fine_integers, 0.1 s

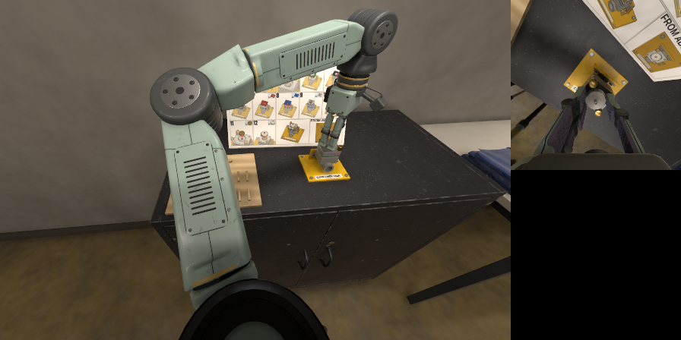R 668 -224 112, -1 -1 -100, 70 -71 0, 32. Camera 237 -1 422, 71 -1 -71, -2 -100 0
66779,-22441,11226,28971,11909,-151,3227

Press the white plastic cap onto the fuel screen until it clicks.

66776,-22443,11027,28942,11899,-119,2116
